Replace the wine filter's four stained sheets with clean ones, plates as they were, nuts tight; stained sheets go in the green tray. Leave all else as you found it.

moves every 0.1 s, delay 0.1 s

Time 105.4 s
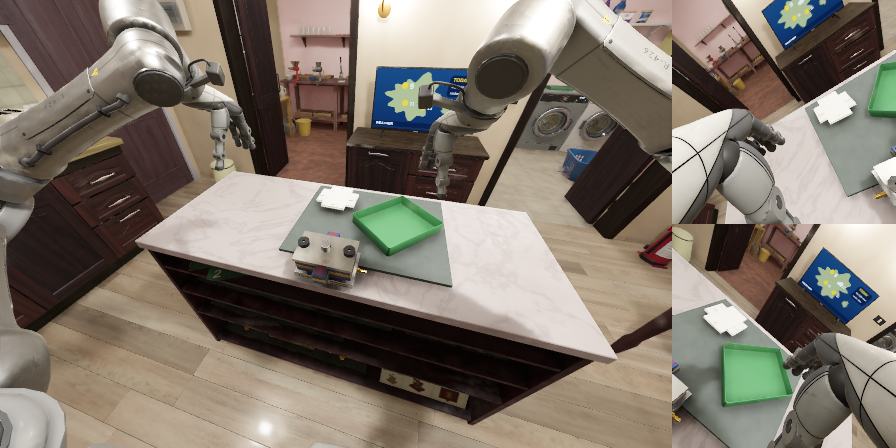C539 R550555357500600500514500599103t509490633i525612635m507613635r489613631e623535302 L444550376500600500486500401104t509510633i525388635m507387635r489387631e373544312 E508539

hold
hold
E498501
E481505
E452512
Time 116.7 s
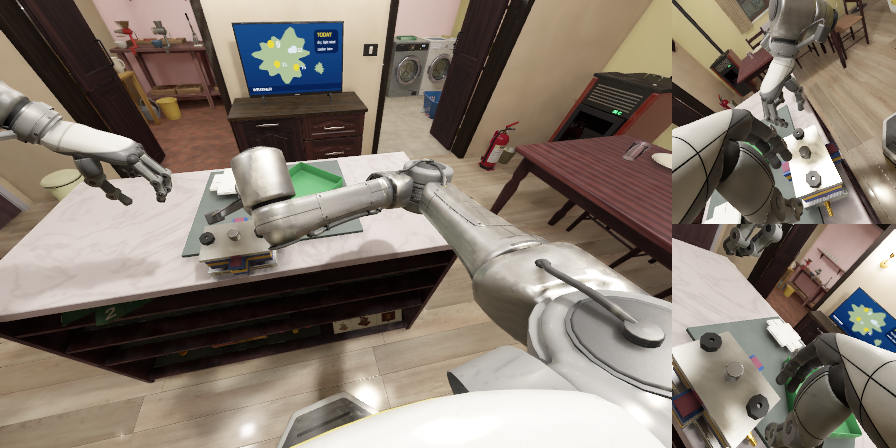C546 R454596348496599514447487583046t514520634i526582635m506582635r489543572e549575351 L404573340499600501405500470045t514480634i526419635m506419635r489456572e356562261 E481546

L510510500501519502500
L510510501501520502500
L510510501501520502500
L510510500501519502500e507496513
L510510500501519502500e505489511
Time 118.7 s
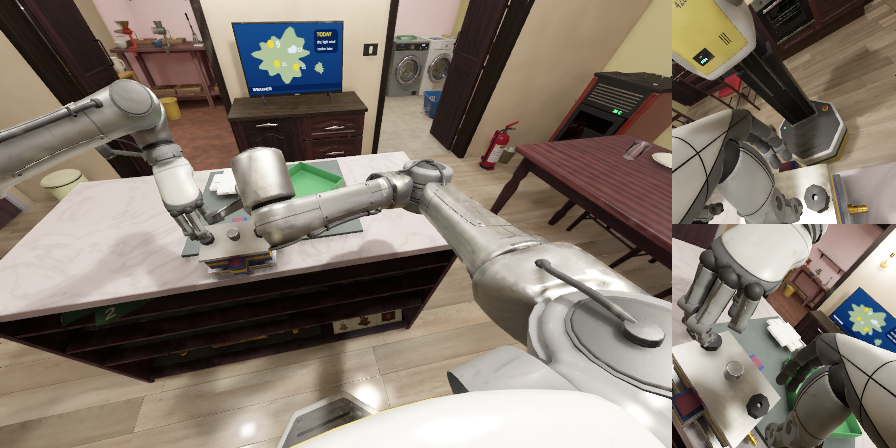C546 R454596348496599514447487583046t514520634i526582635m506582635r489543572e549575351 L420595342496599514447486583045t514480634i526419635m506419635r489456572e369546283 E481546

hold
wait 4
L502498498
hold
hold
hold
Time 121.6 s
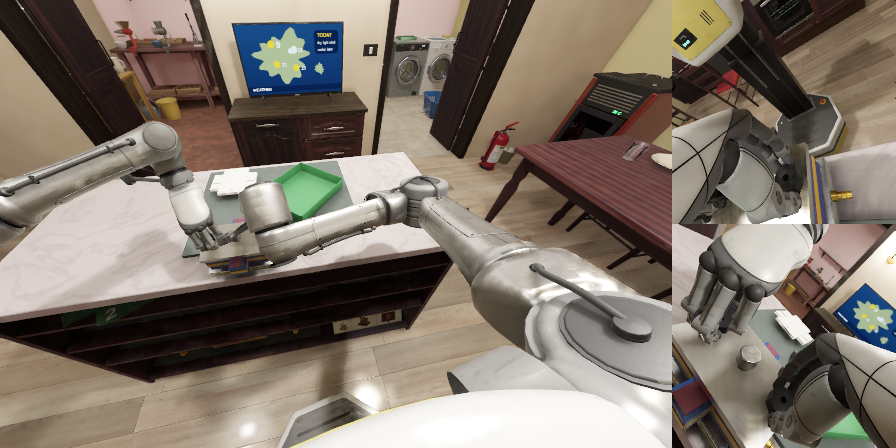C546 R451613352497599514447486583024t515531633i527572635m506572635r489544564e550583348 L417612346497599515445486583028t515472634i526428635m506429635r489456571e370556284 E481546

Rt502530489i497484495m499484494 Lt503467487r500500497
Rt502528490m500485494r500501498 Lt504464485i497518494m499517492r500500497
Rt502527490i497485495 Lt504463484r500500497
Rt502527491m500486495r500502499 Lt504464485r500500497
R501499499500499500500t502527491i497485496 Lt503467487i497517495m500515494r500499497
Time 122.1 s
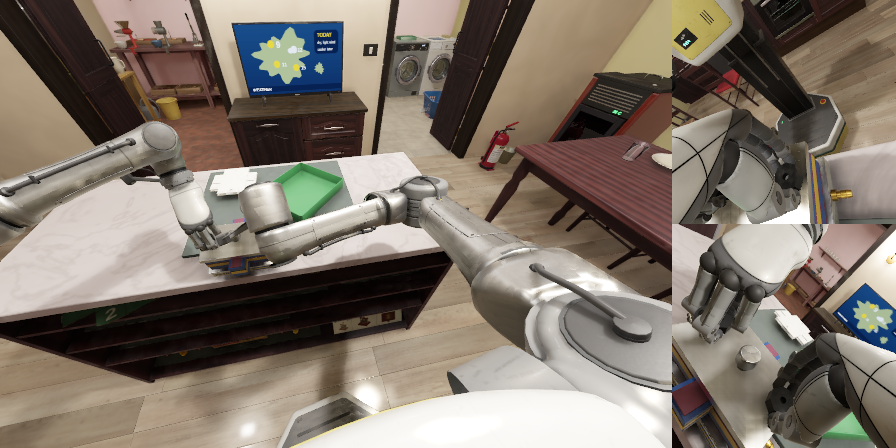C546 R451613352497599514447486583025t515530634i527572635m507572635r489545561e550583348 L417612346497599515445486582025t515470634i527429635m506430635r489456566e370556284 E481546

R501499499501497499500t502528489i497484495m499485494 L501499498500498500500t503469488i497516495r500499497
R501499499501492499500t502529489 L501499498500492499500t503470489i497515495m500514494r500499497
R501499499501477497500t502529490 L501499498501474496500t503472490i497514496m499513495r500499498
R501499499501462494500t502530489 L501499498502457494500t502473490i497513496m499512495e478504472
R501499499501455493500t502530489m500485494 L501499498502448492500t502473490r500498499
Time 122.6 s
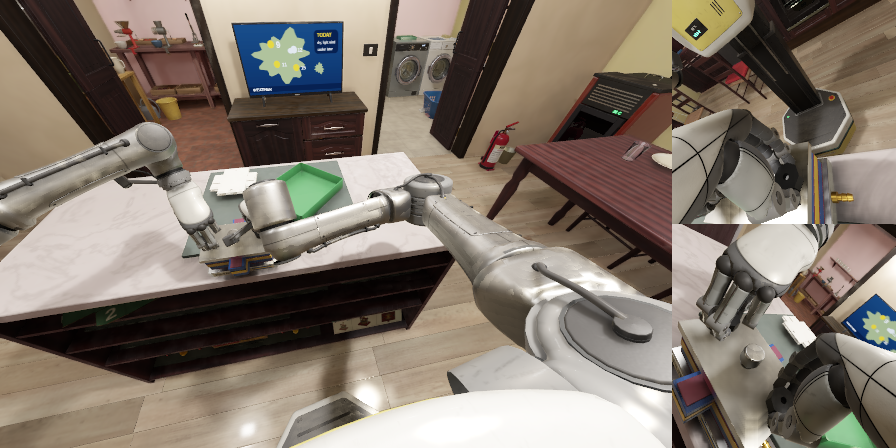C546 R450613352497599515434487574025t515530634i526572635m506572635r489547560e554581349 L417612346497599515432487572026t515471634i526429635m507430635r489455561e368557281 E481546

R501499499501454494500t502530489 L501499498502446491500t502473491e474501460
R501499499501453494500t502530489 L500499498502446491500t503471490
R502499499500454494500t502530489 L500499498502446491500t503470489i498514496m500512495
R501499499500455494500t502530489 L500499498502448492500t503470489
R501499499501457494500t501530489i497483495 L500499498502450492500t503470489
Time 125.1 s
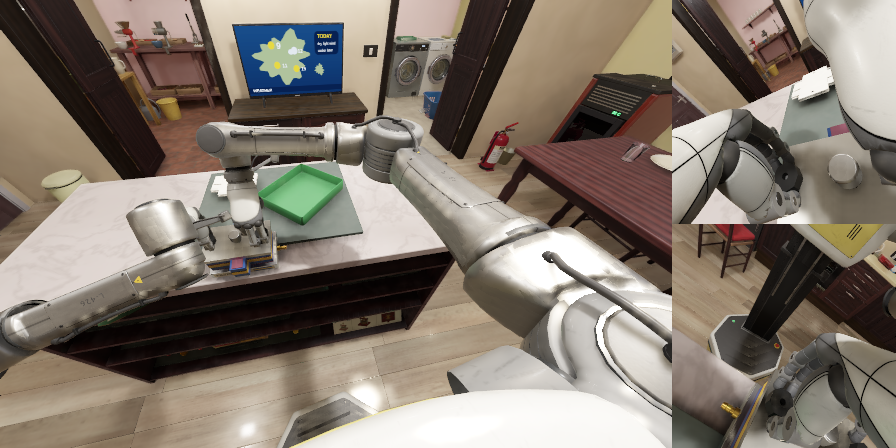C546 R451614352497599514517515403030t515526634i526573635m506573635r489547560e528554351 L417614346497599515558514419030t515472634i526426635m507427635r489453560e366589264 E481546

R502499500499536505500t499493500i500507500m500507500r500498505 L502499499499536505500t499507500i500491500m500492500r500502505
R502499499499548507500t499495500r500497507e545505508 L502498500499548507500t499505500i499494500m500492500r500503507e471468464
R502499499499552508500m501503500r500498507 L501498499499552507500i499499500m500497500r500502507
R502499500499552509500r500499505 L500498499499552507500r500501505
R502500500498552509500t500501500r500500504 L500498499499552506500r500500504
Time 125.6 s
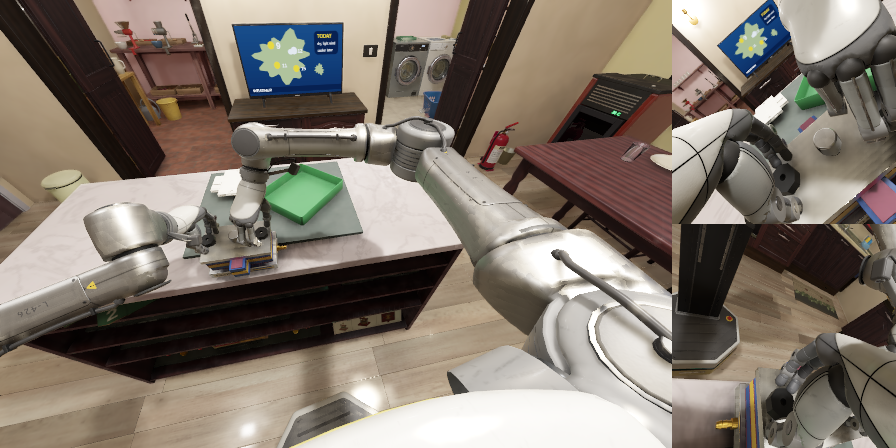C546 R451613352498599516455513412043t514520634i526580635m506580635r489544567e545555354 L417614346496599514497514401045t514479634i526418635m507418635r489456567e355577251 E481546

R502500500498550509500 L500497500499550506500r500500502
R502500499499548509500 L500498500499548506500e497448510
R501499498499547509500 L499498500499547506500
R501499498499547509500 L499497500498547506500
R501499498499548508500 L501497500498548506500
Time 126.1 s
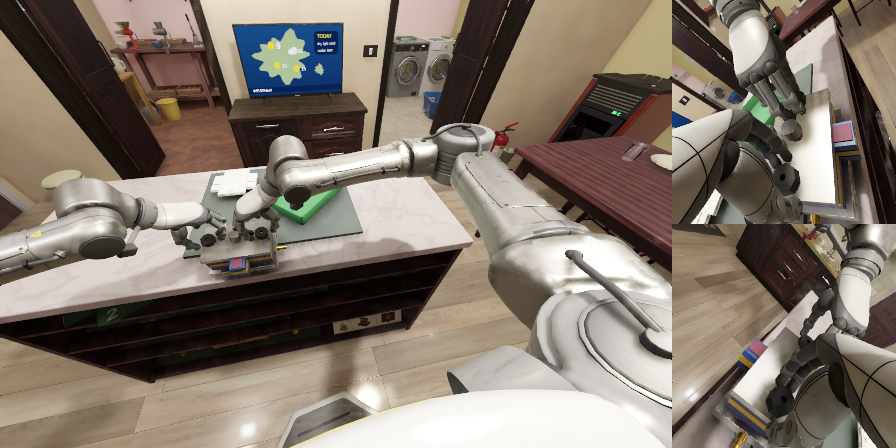C546 R451613353499599515402501481043t514521634i526580635m507580635r489544571e564559354 L417614346496599515419506441044t514479634i525420635m507419635r489456571e351554251 E481546

R500499499499549508500 L503497500498550507500
R500499499500551508500 L503497499498551507500
R500499499500552508500 L502498499497552507500
R500499498500552508500 L502499499497552508500e528502546
R500499498500553508500 L502498499498553509500
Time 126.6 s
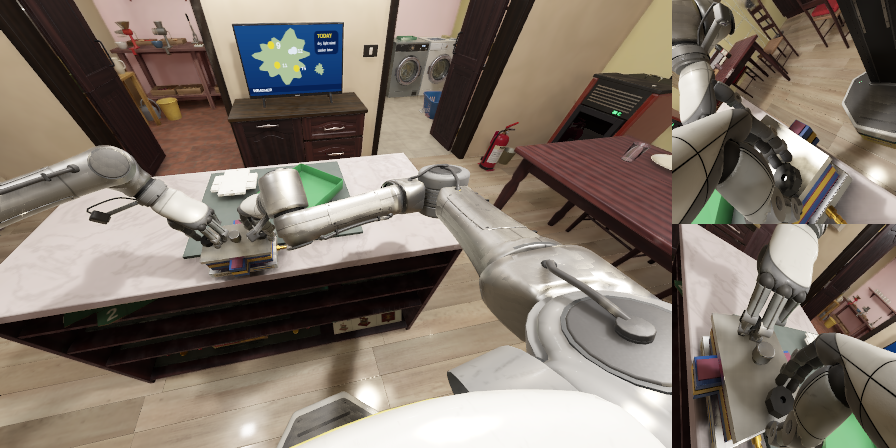C546 R451614352498599513424489565042t514521634i526580635m507580635r489544571e557579350 L417613346498599516404494526044t514479634i525420635m507419635r489456571e359554269 E481546

R501499499500548507500t500501500i500498500m500498500 L502498499498547508500t500499500i500502500m500502500e528492538
R501498498500531504500t501505501i500494500m500494500 L502498499498530506500t501495501i500506500m500505501
R501499498501514501500t501508501i500491500m500491500 L501498499499514503500t501492501i500509500m500508501
R501499499501503499500t502510500m500495500 L501499499499503501500t502490500m500510500
R501499499501497499500t501505500i499500500 L501499499500497501500t501496500i500505500m500506500
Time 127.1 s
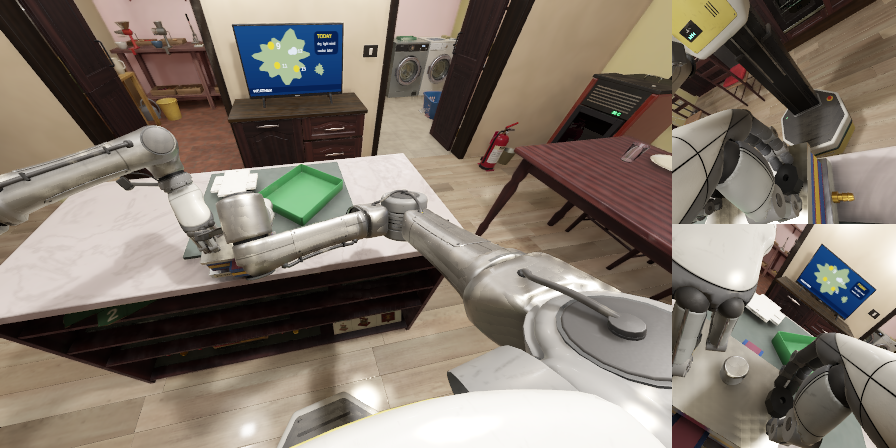C546 R451614352496599514481486597032t514526634i526575635m507575635r489544571e540591344 L417614346498599515441487580034t514475634i525425635m507424636r489456571e369552283 E481546

R501499499501495499500t500503499i499498499m500498499 L502499499500495500500t500497499i500501500m500501499
R501499499501490498500t502520494i499489497m499489496r500500498e511492506 L501499499500490499500t502479494i499509497m499508496r500500498
R501499499501472496500t504536486i498480494m499482493r500500497 L501499499501472496500t504464486i498516494m499516492r500500497e487500484
R501499499501456494500t505543479i497476492m499478490r500500497 L501499499501456494500t505459483i498519493m499517492r500500497
R501498499501448493500t505542480i497478492m500480491r500500497e549471511 L501498498501448492500t505460483i497520493m500517493r500500497
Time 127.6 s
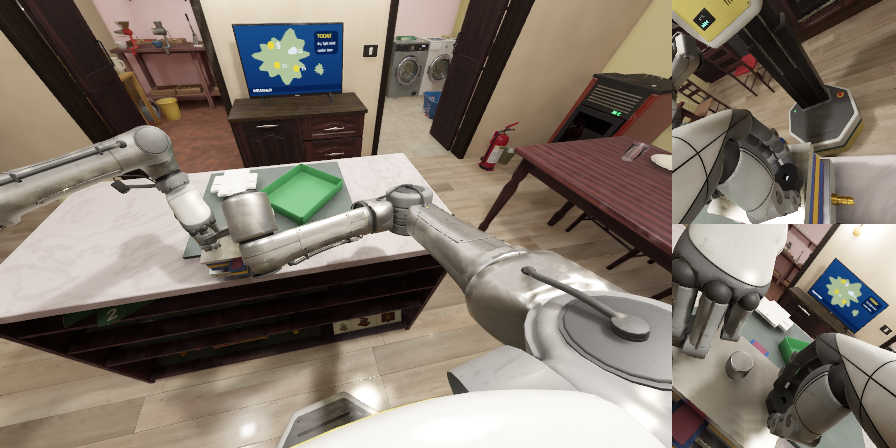C546 R451613352498599515461485591025t515530634i526572635m506572635r489544569e545586347 L417613346497599515426488566025t515471634i526429635m506431634r489456569e367551280 E481546

R501498499501447493500t505541481r500500497 L501498497502447491500t504460483r500500497
R501498499501447493500t504539483i497479493m500481492r500500497 L501499497503447491500t504463485i497518494m499515494r500500497
R501499498501448493500t504536485i497480494m499482493r500501497 L500499497502448492500t503466487i498516495m499514495r500499497
R501499498500451494500t503533487i497482495m499484494r500501497 L500499497502451492500t503469489i498514496m499512496r500499497
R501499498500455494500t502528490i497485496m499486495r500501497 L501500497502455493500t502473491i498513496m500510496r500499497
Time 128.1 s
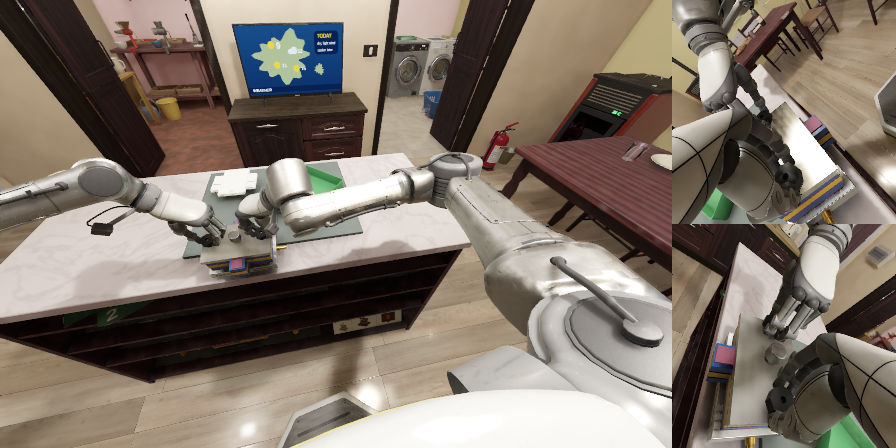C546 R451614352498599515402495521024t515531634i527572635m507572635r489544564e564569352 L417613346496599514402499478024t515471634i526429635m506431635r489456564e354549259 E481546

R501499499501456494500t502525491i497486496m499487495r500501497 L502500497502456493500t502476492i498512496m500509496
R501499499501455493500t501523492i497487496m500488495 L502500497502455493500t501478493r500499498e495532483
R501499499501453493500t501522493i497488497m500489496r500501499 L503500497503453492500t501479494i498511497m500508497
R501499498501450492500t501523493i497487497m500488496 L503500497503450492500t502477493i498512497m499510497r500499499
R502499498501448492500t502527491i498486496m500487495 L504499498502448492500t502474491i497514496m499512496
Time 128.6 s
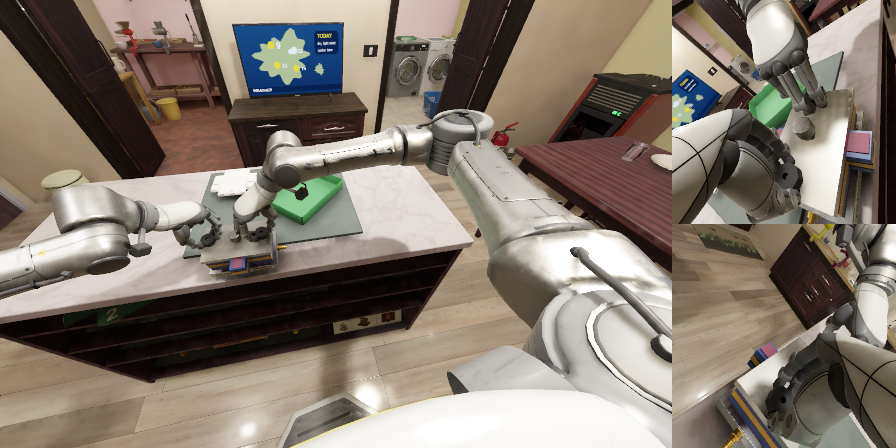C546 R451613353497599515418507442025t515530634i526572635m506572635r489546561e558551354 L417613346497599514451510414025t515470634i526429635m507430635r489454560e351559248 E481546

R502499498501448492500t502528490i498485495 L504499499502447493500t502473491i497515495m500513495
R502499498501447491500t502528490 L504499499502447493500t502474491m500512495
R502499498502447491500t502528490e441498490 L503499499502447493500t502473491
R502499498502459493500t502529490 L503499499501458495500t502473491
R502499498501479496500t502529490 L503499499501478498500t502472490
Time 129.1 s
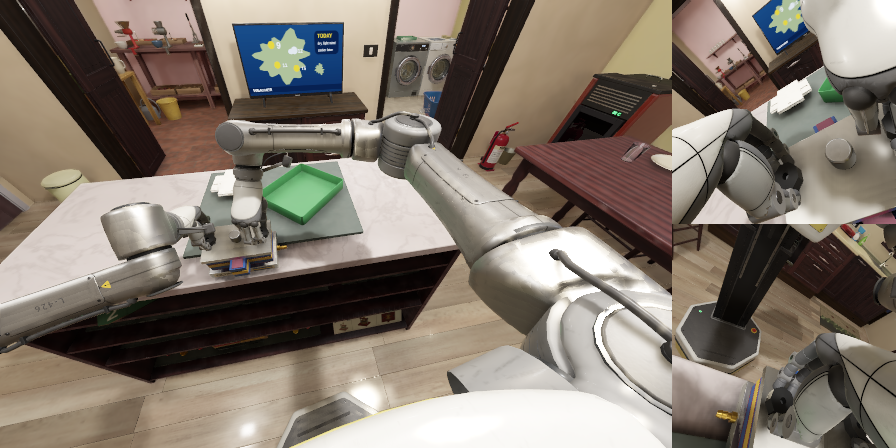C546 R451614352496599514500514401025t515529634i526571635m506571635r489546560e533552352 L417613346498599515542514411025t515470634i525429635m506431634r489454560e360580260 E481546

Rt502529490 Lt502472490
R502499498501499499500t502529490 Lt502472490i499515495
Rt502529490 Lt502472490
Rt501515496i499493498m500494498 L503499499500499500500t501485496i499508498m500506498
R502499499500499499500t500501500i500500501m500500501 Lt500501500i499500500m500501500
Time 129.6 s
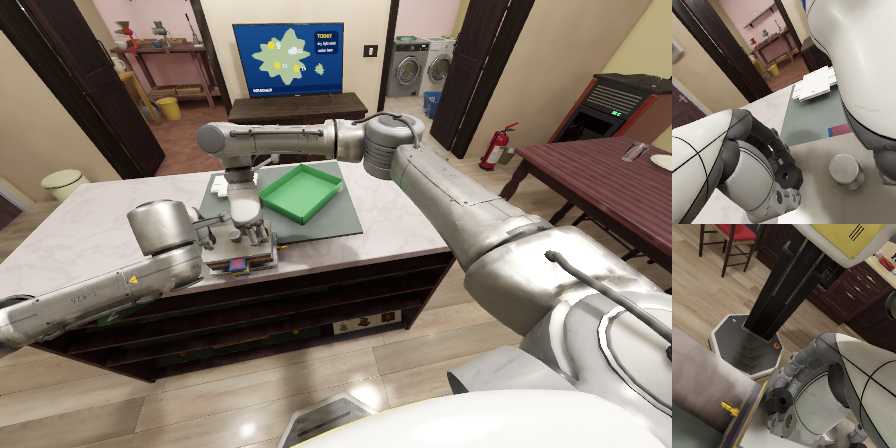C546 R451614352496599514519515403025t515529634i526571635m506570635r489546560e528552351 L417614345497599515559514421025t515470634i526429635m506430635r489454560e364584265 E481546

Rt500499500i500501500m500501500 Li499500500m500499500
R502499499501502500500 L503499500499502500500i499500500
R502499499501505500500i500501499m500501499 L502499500499504501500t500501500i499500500
R502499500500506501500t500500499m500501500 L502498499500506501500i500499500m500499500
R502499500499516502500t499496500i500505500m500505500 L502498499500517503500t499505500i500495500m500495500r500500501e488488486
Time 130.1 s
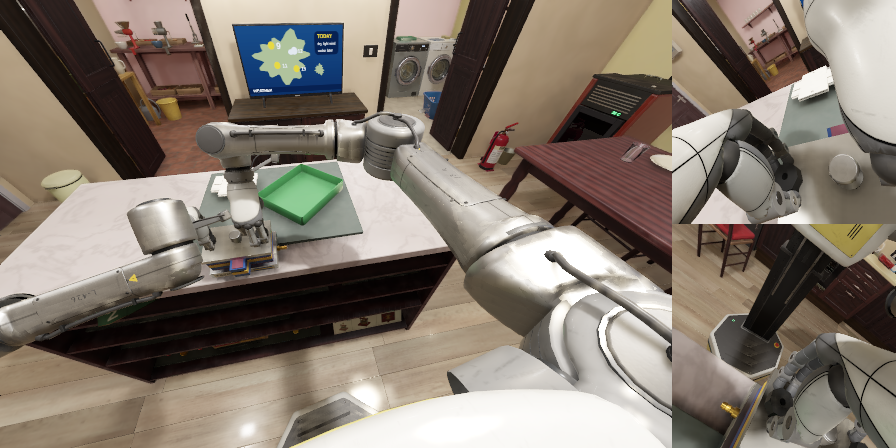C546 R451614352497599515517515403030t515526634i527573635m506572635r489546560e528552351 L417613346497599514558513420029t515473634i525427635m506428635r489454560e364584265 E481546

R502499499499534505500t499493499i499508500m500508500r500498505e531501507 L502499500499534505500t499507500i500491500m501490500r500502505
R502499499499547507500t499495500i499506500r500499506 L502499499499547507500t499505500i500493500m501491500r500501506e474470464
R503499499499551508500r500499506 L501499498499552507500i501498500m500496500r500501506
R502498500499552509500r500499506 L500497498499552507500r500501506
R502500500498552509500t500501500 L500499499498552506500m500501500
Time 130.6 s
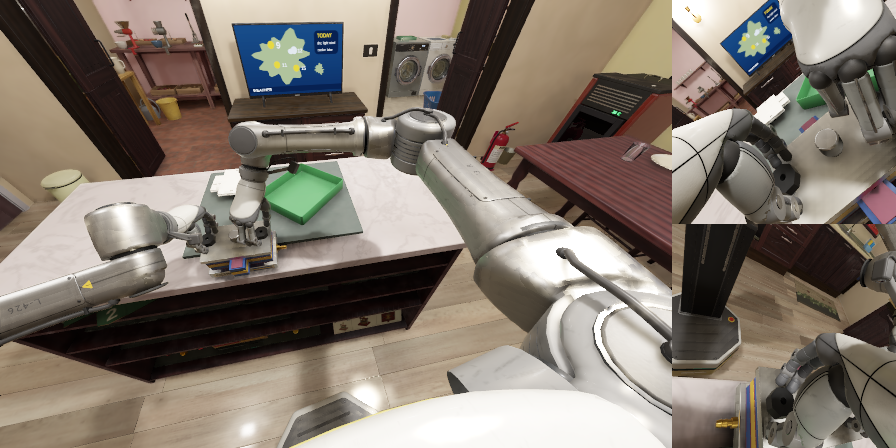C546 R451613352498599515457513411044t514520634i526580635m506580635r489545566e545551354 L417613346496599514499514401045t514479634i525418636m507418635r489455566e354571252 E481546

R502500500498550509500r500499503 L500498500499550506500i500501500r500501503
R502500498499546508500e532511498 L500498501499547505500e499450509
R501499497499544508500e524531497 L500498500499544506500
R501499498499543508500 L499497500499542506500
R501500499499543508500 L501498500498543506500
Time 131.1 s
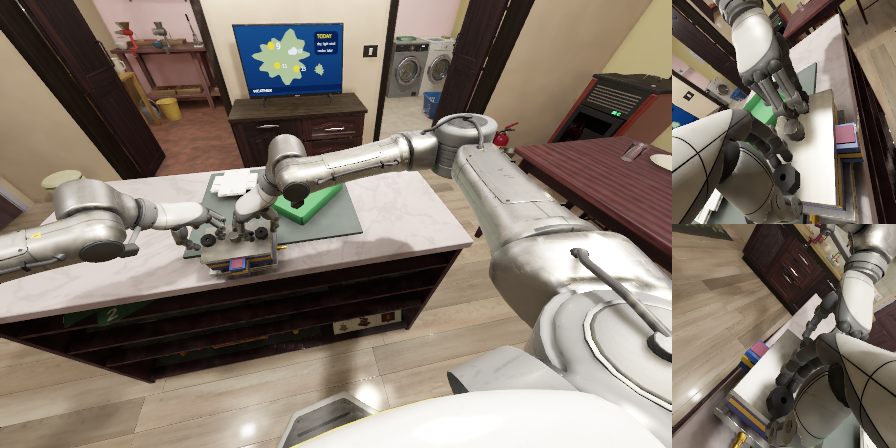C546 R451613352499599515403502476043t514521634i526580635m506580635r489543571e563555354 L417613346496599515422506438044t514479634i526420636m507419635r489457571e351549252 E481546

R500499499499545508500 L502497499498546506500
R500500499500549508500 L503498499498550507500e518507540
R500499499500552508500e472543491 L503498499497552507500
R500499498500553508500e462536492 L503498499497552508500
R501501498499552507500e454526493 L502499498497552508500
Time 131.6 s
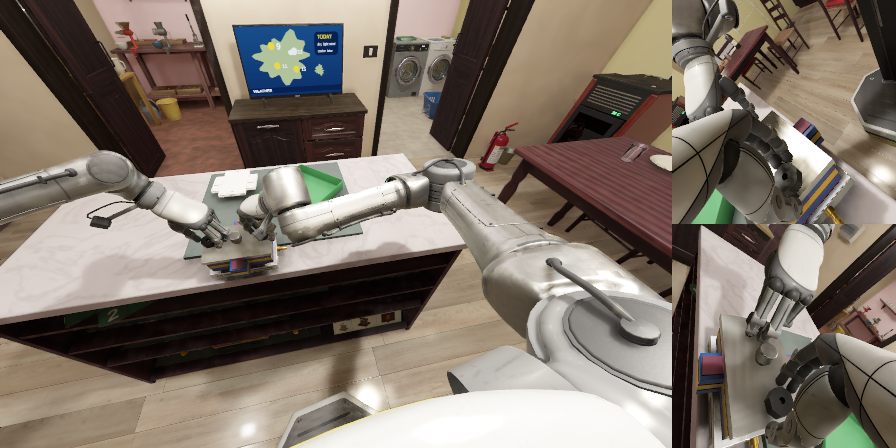C546 R451614352497599514419490557043t514521634i526580635m506581635r489543571e559577350 L417614346497599516402494517043t514479634i526420636m507419635r489457571e358549268 E481546

R501498499500552507500 L501498499498552508500t500499500i500501500e530499543
R501499498500539505500t501504500i500497500m500496500 L502498499498539507500t501496500i500505500m500503501
R501499498501522502500t501507500i500493500m500493500 L502498499498522505500t501493500i500508500m500507500
Rt502510500i500491500m500490500 Lt502490500i500506500m500510500
R501499499501499499500t500501500i500499500m501500500 L501499499500499501500t501496500i500506500m500505500
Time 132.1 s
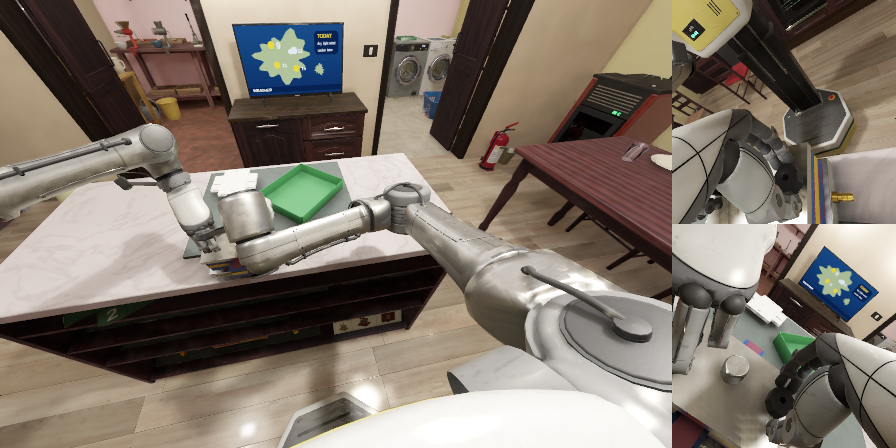C546 R451614352496599514480486597036t514525634i526577635m506577635r489543571e540587346 L417613346498599515440487579036t514475634i526425636m507423635r489457571e370549283 E481546

R501499499500496499500t501512497i499495499m500495498r500500499e504494503 L502499499500496500500t500502500i500505500m500505500
R501499499500495499500t503529490i498487496m500488495r500500497 L502499498500495499500t501488497i499506498m500505498r500500499
R501499499501481497500t505542481i497479493m499480491 L501499499501481497500t503470490i498512496m499512495r500500497
R500499499501462495500t504540482m499482492r500500497 L501499499501463495500t504467489i498512496m499511495
R500499499501451493500t505541481i498478493m499481492r500500497e547474511 L501499498501451493500t504466487i498514495m499512494r500500497e476500467
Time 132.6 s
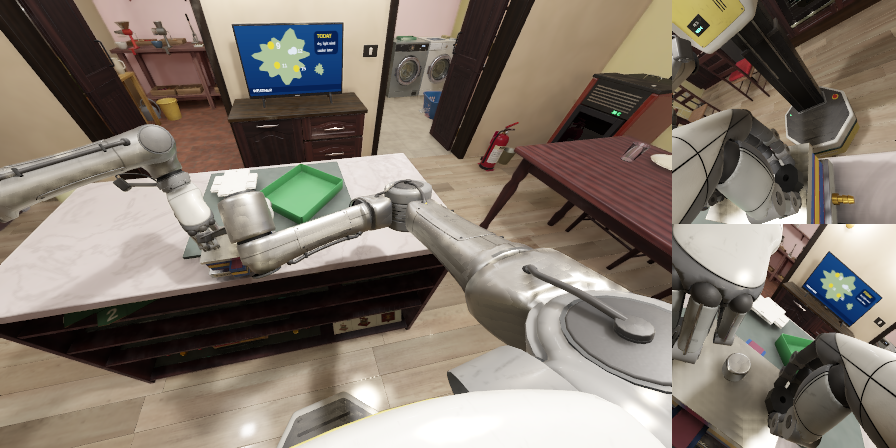C546 R451614352498599515468485594025t515531633i525573635m506571634r489543569e543584347 L417613346497599515431487571026t515472634i526430635m507431634r489457570e368549281 E481546

R501498499501447493500t505541481r500500497 L501499498502447492500t504463485i498516494m500514494r500500497
R501499499501447493500t504541481r500500497 L501499498502447491500t504462484i497517494m500514494r500500497
R501499499501447493500t504539482i497479493m501483493r500501497e529461506 L501499498502447491500t504464485m500513494r500500497e480492459
R501499499501450494500t503537484i497480494r500501497 L500499498502451492500t503466487i498515495m500512495r500499497
R501499498501455495500t503535485i497481494m501484494 L501499498503455493500t503468488i498515495r500499497
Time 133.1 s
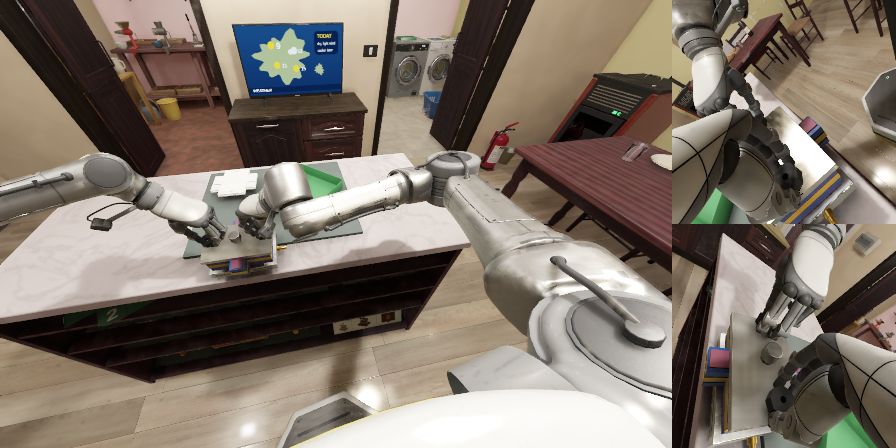C546 R451614352499599515405494531024t515531633i526573635m505571634r489544564e563568352 L417614346496599514401498487025t515471634i525430635m506431634r489457565e355547262 E481546

R501500498500459494500t503534486i497482494m500484494r500501498 L501499497502458493500t502470489i498515495m500511495
R501500498500460494500t502532487i496483495m499485494 L502499497502459493500t502472490i498514496m499511496r500499498e491525480
R501500498501459494500t502531488r500501499 L503500497502459493500t502473491m499511496
R501500498501455493500t502530489i497484495m500486495r500502499 L503500497502455493500t502473491i498513496r500499499
R501500498501451492500t502530489 L503500498502451493500t502474491m500511496r500498499
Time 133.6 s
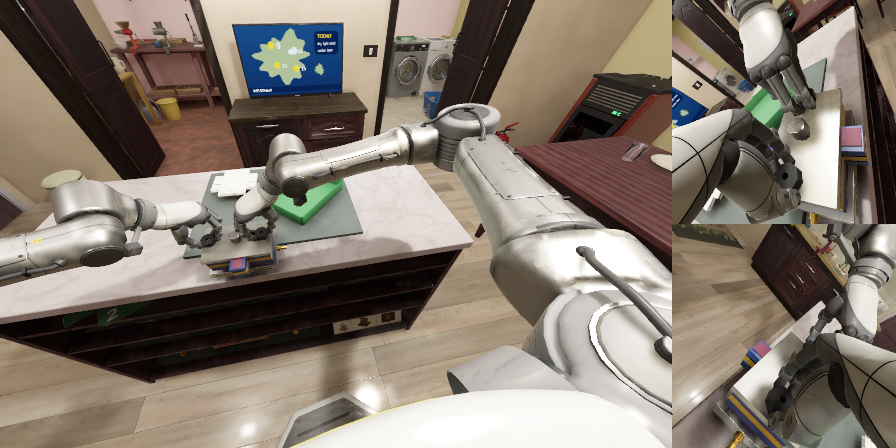C546 R451614353497599515411504455025t515531633i525573635m506571635r489545561e560548354 L417613346497599514439509421025t515470634i526429635m506430634r489455561e351553249 E481546

R502500498501448492500t502530489 L503499498503448493500t502474491e510542514
R502500497501447491500t502530488 L503499499503447493500t502473491i498514496
R502500497501447491500t502531488 L504499499502447493500t502473490i497515495m500512495
R502500498502447491500t502532488i498483495m500486494 L503499499502447493500t502472490
R503499498501460493500t502533487i498484495 L503499499501460495500t502472490e524522536
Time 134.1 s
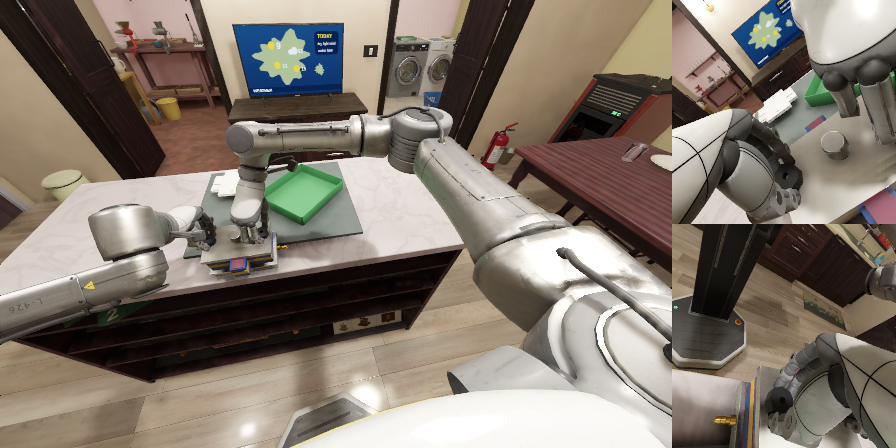C546 R451613352496599515483514402025t515530634i526572635m507571635r489547560e538550353 L417613346498599515527515405025t515470634i526429635m507430634r489453560e356573257 E481546

R503499498501481496500t502532487 L503499499500481498500t502472490
R503500498501495498500t502532487 L503499499500495500500t502471490
Rt502532488 Lt502471489i498515495
Rt502531489i497485496m499488495 Lt502472490
Rt501515496i499493498m499494498 Lt500486496i499507498m500506498
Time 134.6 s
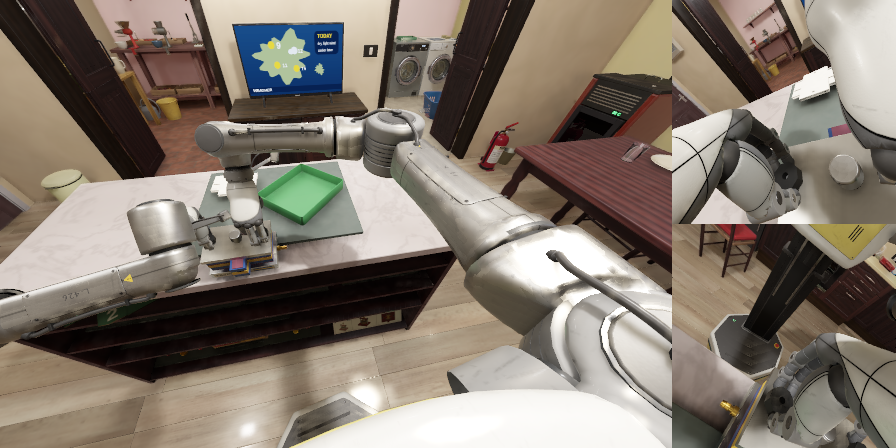C546 R450613352496599514519515403025t515530634i526572635m507570635r489547560e528550351 L417613345498599515559514421025t515470634i525429635m507430634r489453560e362579265 E481546

R503499499500499499500t500500499i501500500m501500500 L503498500500498500500t500501500i499500500m500501500
R503499499500500499500t500500499i500501500m501501500 L503498500500499500500i500499500m500499500
R503499499501502500500t500501500 L502499500500502501500
R503499499501505500500t500501500i500501500m500501500 L502499499500505501500t500500499m500499500
R503499499500507501500t500501500i500502500m500502500 L502498499500507501500t500501500i500499500m500499500
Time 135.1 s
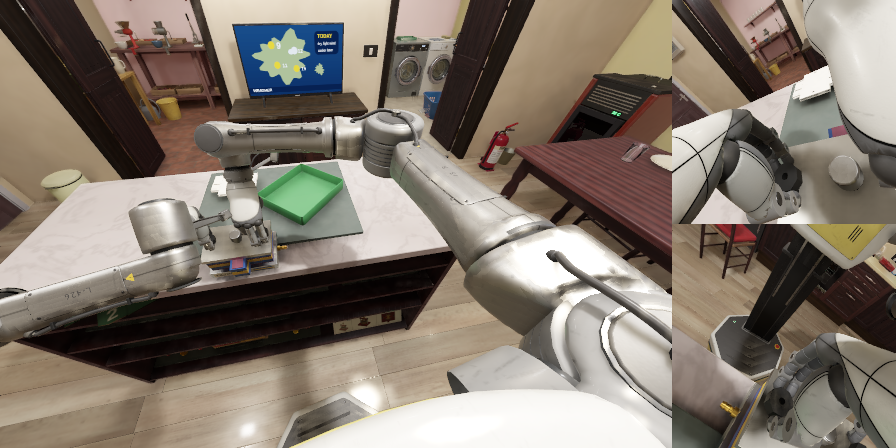C546 R451613352497599514519515403029t515527633i526573635m507572635r489547560e528550351 L417613346497599515559514421029t515472634i525427635m507428635r489453560e363579266 E481546

R503499500499518502500t499496500i500505500m500506500r500499501e515500504 L502498500499518503500t499505500i500495500m500495500r500501501
R502500500499535505500t499493500i500507500m500508500r500498505 L502499500499536505500t499507500i500491500m500491500r500502505
R503499500499548507500r500497507e545501508 L502499499499547507500t499505500i500494500m501491500r500503507
R502499499499552508500t500498500i499502500r500498507 L501498498499551507500i500498500m500496500r500502507
R502499499499552508500r500499506 L501498498498552507500i500501500m500500501r500501506e484459475
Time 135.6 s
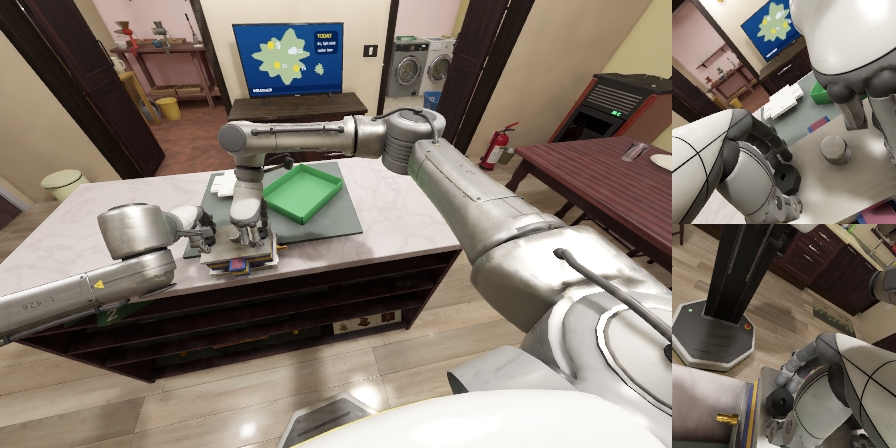C546 R451613352498599515472514405043t514521634i526580635m507580635r489545565e540550353 L417613346497599514516515402044t514479634i525419635m507419635r489455565e355572255 E481546

R502500500499552509500 L500499499498553507500
R502499500499549509500 L499499500499549506500
R502499499498544508500r500500501e530507499 L500498500499544505500r500500501
R501499498498541508500e524527498 L499497500499540505500e507458518
R501499498499540508500 L500498500499539505500
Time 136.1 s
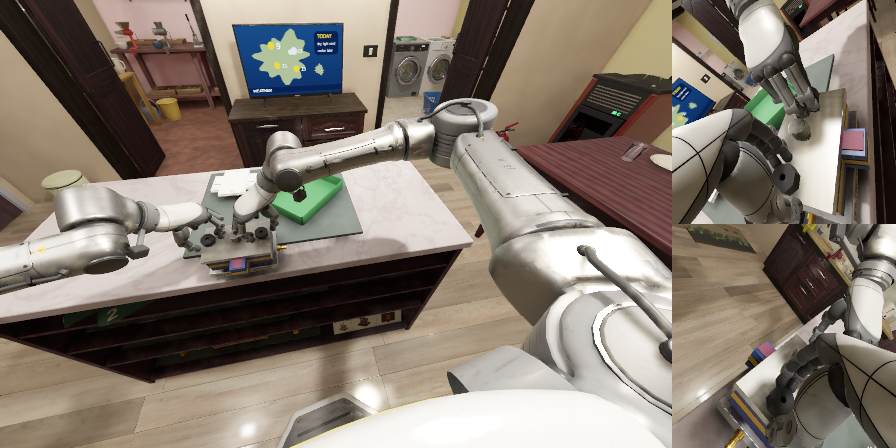C546 R451613353499599515408505462043t514521634i525580635m507580635r489543571e560548354 L417614346496599514432508427044t514479634i525420635m507419636r489456571e351550250 E481546

R501499498500540508500 L501498500499539505500
R500499498500542507500 L502498499498542506500
R500500499499547508500 L502498499497547507500
R500499499499550508500 L503498498497551507500
R501499499499552508500 L503499499497553507500e526508546
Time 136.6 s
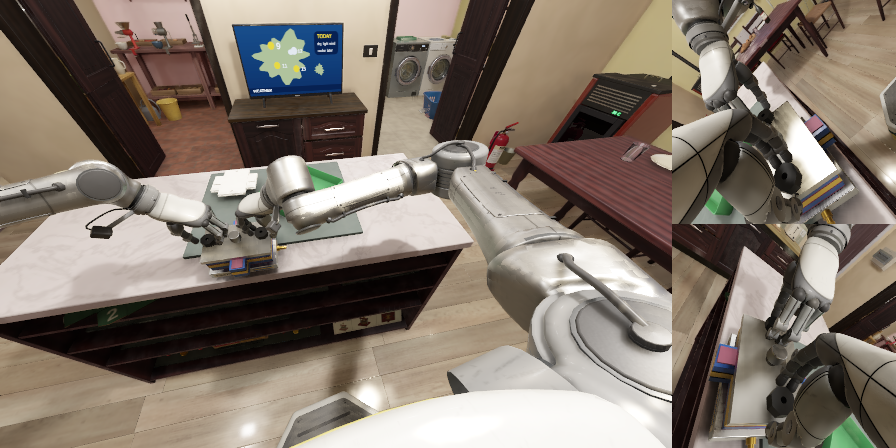C546 R451614352498599514407493536043t514521634i525580635m507580635r489543571e563568352 L416613346496599516400497493044t514479634i525420635m507419636r489457571e356544263 E481546

R500498499500553508500e457523495 L502499499497552508500
R500499499500553508500 L502498499497552509500
R500497499501544506500t500502500i500498500m499498500e455515491 L502497498498544508500t500498501i500503500m500504500
R501499498501528503500t501506500i500494500m499494500 L502500498498527505500t501494501i500506500m500507500
R501498499501512501500t501509500i500491500m500491500 L501499499499511502500t501491500i500509500m500510499
